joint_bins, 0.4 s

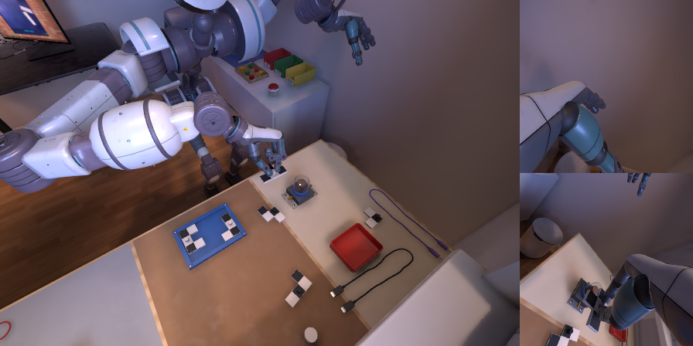R joints 125 59 -81 127 83 -52 -20, 660 -92 169, 41 0 -91, 12 99 5, 0, tips 21 42 153, 24 70 155, 9 55 79. L joints 26 133 25 141 85 -101 -171, 550 400 322, 62 26 -75, 38 -92 0, 119, tips 21 14 152, 30 -130 154, 6 -130 154. Torso joints 275. Base. Camera 1010 -387 720, -51 36 -78, 61 79 -3

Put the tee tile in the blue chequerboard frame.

131 146 125 144 84 113 197 0 128 128 128 128 128 128 128 128 128 128 128 128 128 128 128 128 255 128 128 128 128 128 128 128 128 128 128 128 128 128
